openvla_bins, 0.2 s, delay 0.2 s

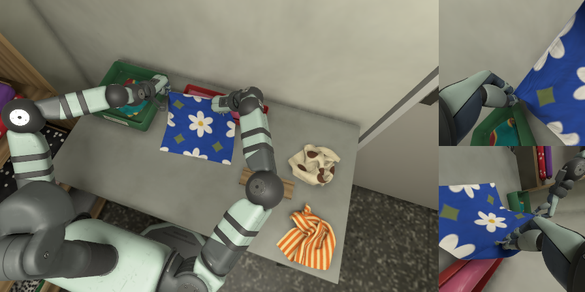R 7 -130 945, 5 3 100, -99 -9 6, 0, tips 11 35 106, 18 41 105, 1 42 107, -11 39 103. L -193 -203 976, 16 23 96, -33 93 -17, 0, tips 9 -37 104, 17 -41 105, 3 -43 106, -11 -39 102. Base. Camera 957, -1 -41 -91

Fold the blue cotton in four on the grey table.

133 119 142 133 129 129 0 128 128 128 128 128 128 128 128 128 128 128 128 134 120 143 129 129 128 0 128 128 128 128 128 128 128 128 128 128 128 128 128 128 128
